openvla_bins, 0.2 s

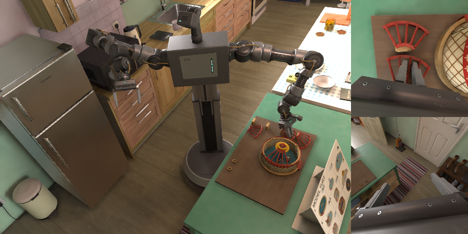R -252 -76 1423, 18 98 -10, -96 15 -24, 110. L 737 111 1717, 36 82 43, -77 53 -36, 14. Base. Camera 1437, -15 -70 -70

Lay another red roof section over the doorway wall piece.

128 128 128 128 128 128 255 130 131 131 128 128 128 32 128 128 128
